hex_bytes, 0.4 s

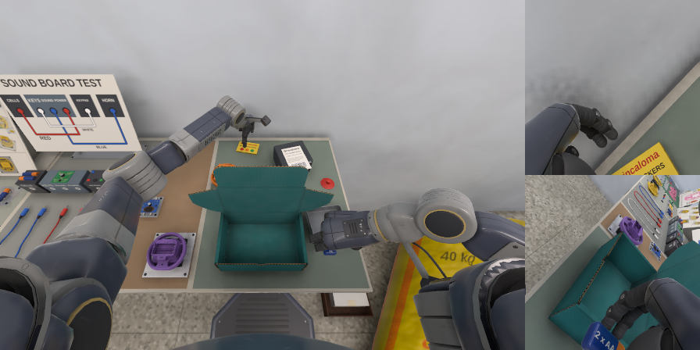R 161 485 145, -1 98 17, -100 0 -3, 26, tips 16 26 124, 24 68 125, 7 67 125, -10 43 56, -22 42 51. L -62 564 599, -3 100 2, -20 1 -98, 72, tips 15 -3 124, 23 -90 125, 6 -90 125, -10 -40 66, -21 -39 60. Base. Head 0 54. Camera 631, 0 81 58, 100 0 0

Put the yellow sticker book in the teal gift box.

800800800800800800E2E8047ED80C7F77F47FC8008008008008008008008008007F680388C8008008003FC800800800800800800800800800800800800800800800800800800800800
